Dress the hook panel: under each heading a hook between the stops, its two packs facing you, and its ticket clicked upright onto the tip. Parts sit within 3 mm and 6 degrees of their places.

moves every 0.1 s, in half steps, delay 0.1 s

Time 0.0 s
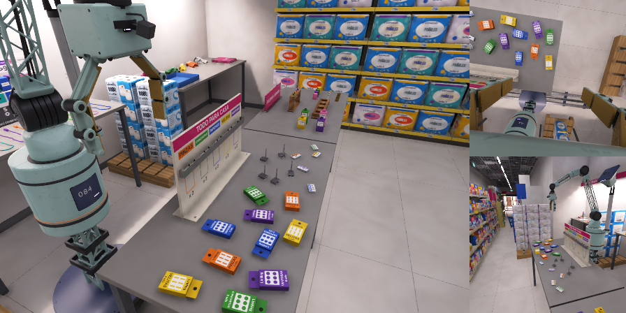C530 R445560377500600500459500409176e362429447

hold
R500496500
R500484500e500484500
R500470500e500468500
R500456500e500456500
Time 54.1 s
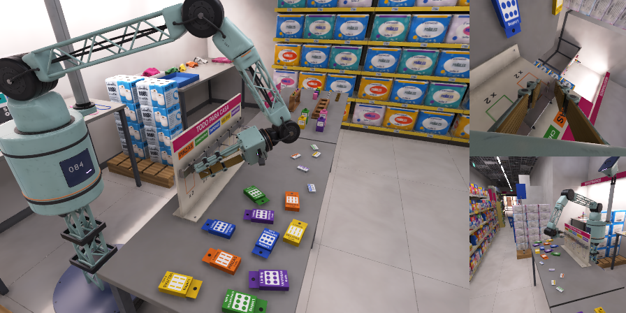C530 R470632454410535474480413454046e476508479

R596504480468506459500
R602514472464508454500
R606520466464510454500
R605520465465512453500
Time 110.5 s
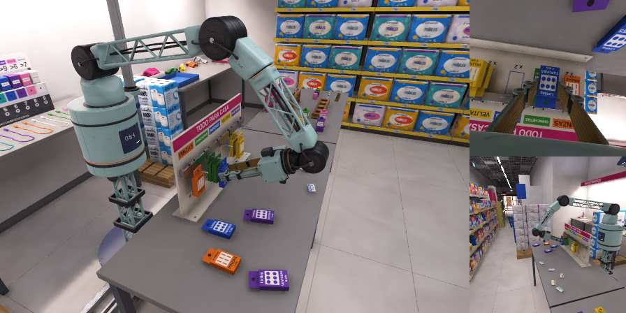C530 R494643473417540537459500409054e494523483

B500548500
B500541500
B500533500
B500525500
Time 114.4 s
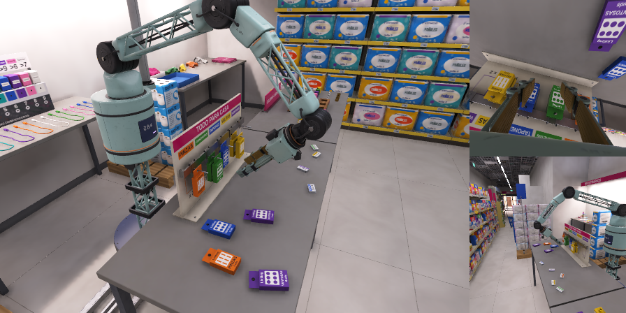C530 R511643475439571535463514408074e491502493

R529512378488496452500
R525512377488494452500
R522510375485494452500
R517508374485494452500
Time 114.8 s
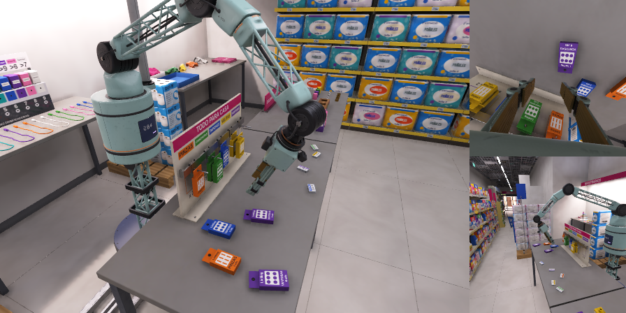C530 R518646450464588530471520406074e479494482

R514506375484494454500
R510510374484494457500
R507508374483494455500
R506504373483494455500
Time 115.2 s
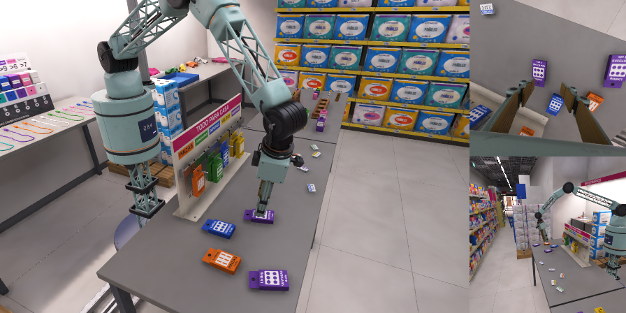C530 R521648424491597522481520404074e466489471

R501504372482496457500
R500508374481496459500
R499510378479496458500
R497510384479496458500
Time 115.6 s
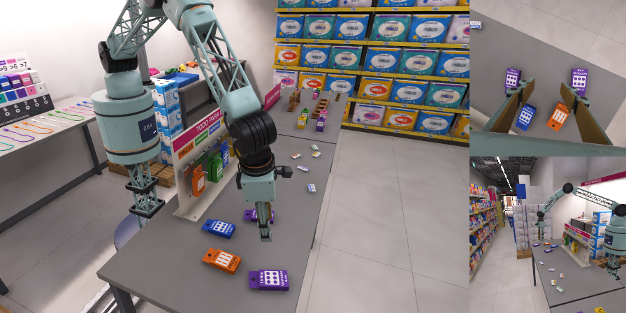C530 R522649395522597510491513401074e450490456

R494516402481496462500
R494522426482498467500
R494520456486500478500
R495516479489500487500
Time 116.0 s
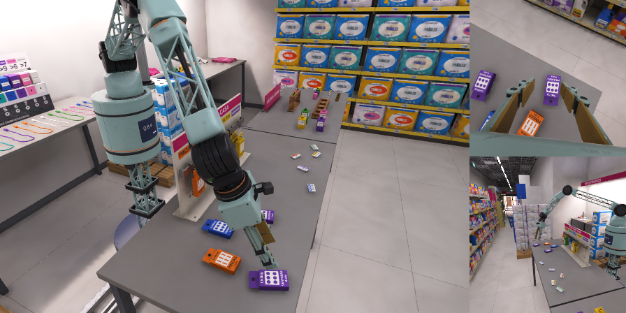C530 R521653377544590501496503400074e440494448

hold
hold
hold
hold
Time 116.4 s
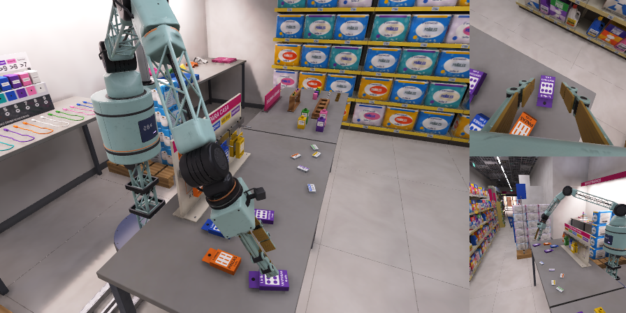C530 R521654375547588498497500400074e440494448

R500520500
R498542499501502498500
R498566499
R497576500500502500500
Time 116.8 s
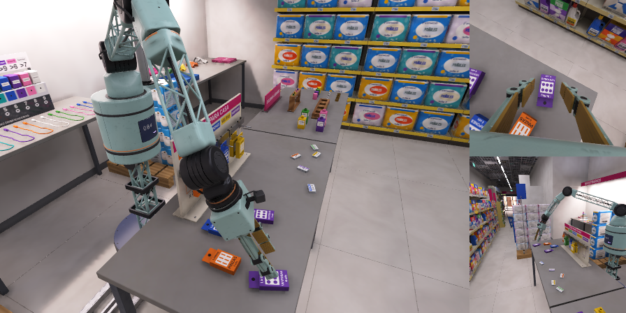C530 R521658375547588498496500400074e440497447

R497566500
R500552500
R498532499
R500518500
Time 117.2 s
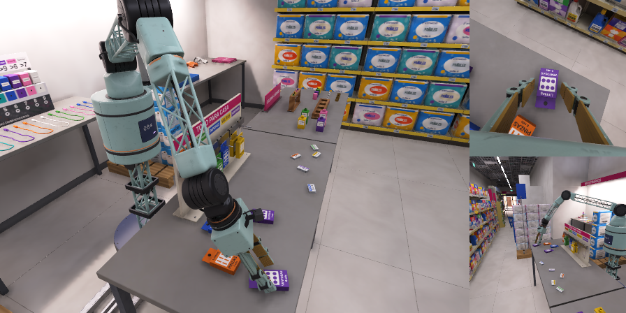C530 R521672375547588499496501400074e442508444

hold
hold
hold
R500500500500500500479
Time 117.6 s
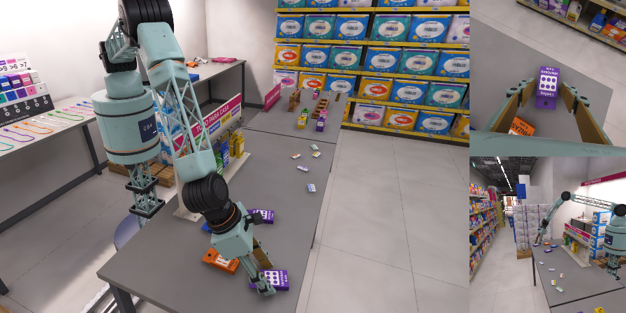C530 R521674375547588498495500400073e442510443

hold
hold
hold
hold
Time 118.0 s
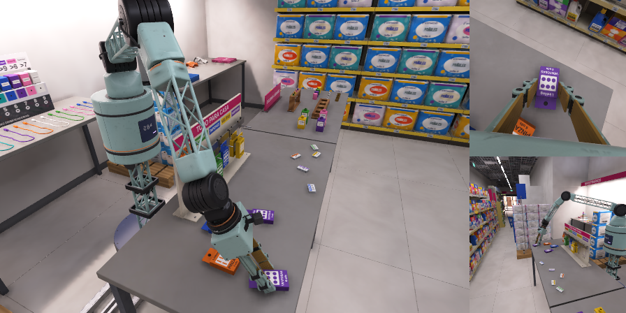C530 R521674375547588498495500400055e442510443

hold
R499496502
R499488504
R500470524
R503452554
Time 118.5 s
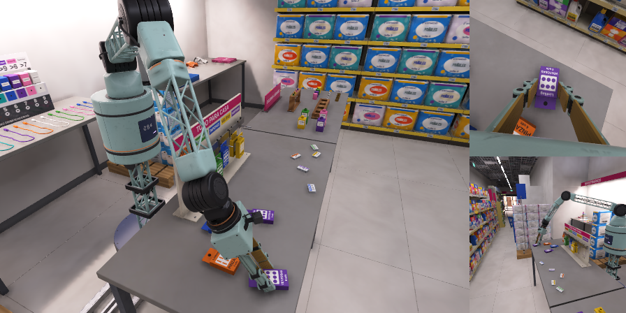C530 R520672376547588498495500400054e442506444

R504444587503500507500
R508452612508502516500
R513462625512502524500
R513470628516502529500
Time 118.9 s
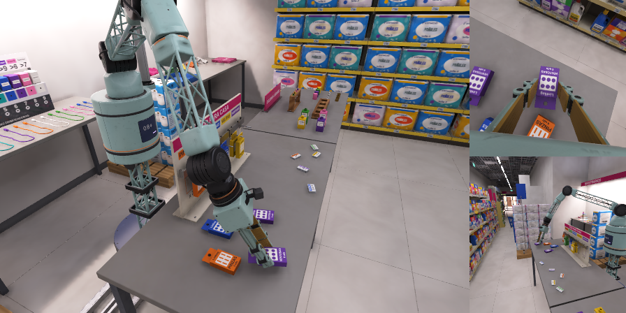C530 R521663392544590499494501400054e445492452

R513474628517504532500
R513478628517504535500
R515478629516504536500
R512482630517504537500
